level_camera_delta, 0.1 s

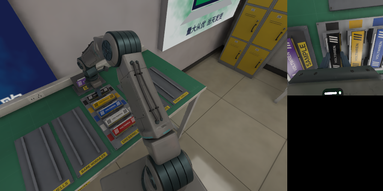R -281 643 582, 0 100 0, 64 0 -77, 34. Base. Camera 674, 0 76 65, 100 0 0

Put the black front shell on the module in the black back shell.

R500500500500500500515 B500500500
